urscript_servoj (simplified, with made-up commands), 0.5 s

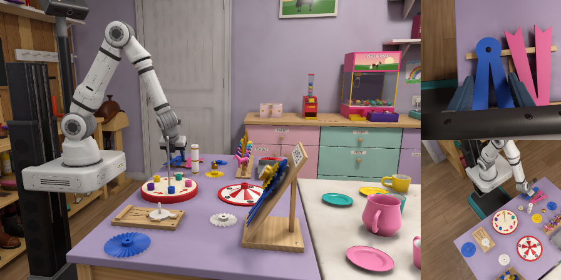R joints -9 24 135 -115 -33 -140, 425 166 32, 1 50 -86, 100 -2 1, 50. Torso joints 396. Camera 813 -1141 415, -17 96 -22, 98 17 -1
servoj([-0.1486, 0.4155, 2.3552, -2.0074, -0.5770, -2.4435])
rq_move(139)
set_torso([0.396])

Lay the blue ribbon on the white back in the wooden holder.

servoj([0.1443, 0.1587, 2.4873, -2.1867, -0.6563, -2.2618])
rq_move(148)
